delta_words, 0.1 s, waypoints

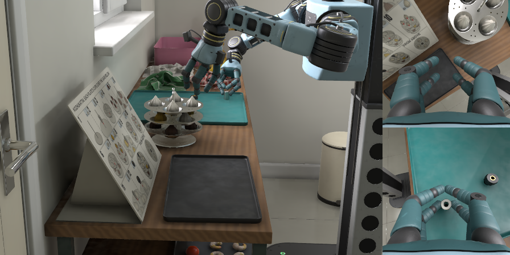R 146 515 2157, -23 68 -70, -95 0 31, 0, tips 18 -9 128, 19 5 127, -19 15 131, -19 -16 131. L 20 343 1475, -27 94 21, 62 0 79, 26, tips 19 21 131, 19 -21 131, -19 -21 131, -19 21 131. Base. Camera 564, 0 30 95, 100 -1 0

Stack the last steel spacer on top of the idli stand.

R left 22 up 39 near 53 ccw 1t500502499i500497498m500484494r500516494 L near 1 tipaway 0 close 1i500500500m500500500r500500500 B500500500
